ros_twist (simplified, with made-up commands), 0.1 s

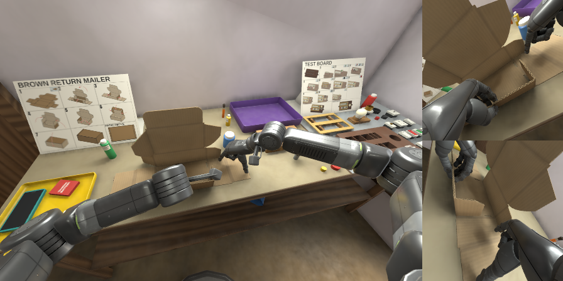R 486 -209 22, 0 -1 -100, 69 73 -1, 71, tips 15 -12 123, 15 105 124, 6 43 75, -10 40 66, -21 39 60. L 410 1 45, -1 0 -100, -100 -5 1, 0, tips 17 -44 122, 24 -57 124, 4 -59 124, -14 -60 124, -28 -58 109. Base. Camera 115 -22 540, 70 -18 -69, -23 -97 2

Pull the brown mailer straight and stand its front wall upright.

right_twist: {linear: {x: 0.000, y: -0.003, z: -0.057}, angular: {x: 0.00, y: 0.00, z: 0.00}}
right_gripper: {position: 0.071}
right_thumb: {thumb_x: 0.000, thumb_y: 0.000, thumb_z: 0.000}
right_index: {index_x: 0.000, index_y: 0.000, index_z: 0.000}
right_middle: {middle_x: 0.000, middle_y: 0.000, middle_z: 0.000}
right_ring: {ring_x: 0.000, ring_y: 0.000, ring_z: 0.000}
right_little: {little_x: 0.000, little_y: 0.000, little_z: 0.000}
left_twist: {linear: {x: 0.000, y: 0.000, z: 0.000}, angular: {x: 0.00, y: 0.00, z: 0.00}}
left_gripper: {position: 0.000}
left_thumb: {thumb_x: 0.000, thumb_y: 0.000, thumb_z: 0.000}
left_index: {index_x: 0.000, index_y: 0.000, index_z: 0.000}
left_middle: {middle_x: 0.000, middle_y: 0.000, middle_z: 0.000}
left_ring: {ring_x: 0.000, ring_y: 0.000, ring_z: 0.000}
left_little: {little_x: 0.000, little_y: 0.000, little_z: 0.000}
cmd_vel: {linear: {x: 0.000, y: 0.000}, angular: {z: 0.00}}
